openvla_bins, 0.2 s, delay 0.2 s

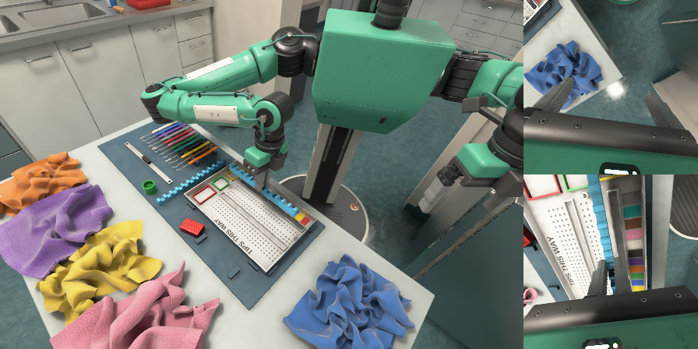R 0 26 683, -13 77 62, 67 -39 62, 11. L 344 52 450, -4 68 73, 100 1 5, 110. Base. Camera 598, 5 -68 -73

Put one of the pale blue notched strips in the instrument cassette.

130 131 131 128 127 128 0 128 128 128 128 128 128 255 128 128 128
